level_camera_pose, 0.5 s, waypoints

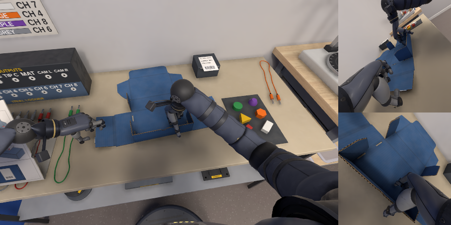R 21 580 349, 15 91 -39, -34 42 84, 53, tips 15 -2 126, 15 89 128, 7 43 67, -10 41 59, -21 40 54. L -284 567 310, 23 96 16, -79 28 -55, 29, tips 16 -16 107, 16 -77 107, 6 -44 75, -10 -40 66, -21 -39 60. Camera 617, 0 81 59, 100 0 0
R505645337515591461466542584053t500500500i500500500m500500500r500500500l500500500 L429642327523596516421528445029t500500500i500500500m500500500r500500500l500500500

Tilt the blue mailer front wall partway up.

R505646337516591461466542584042t500509501i500497500m500501497r499502498l499502498 L429642328523596516421528445029m500500499
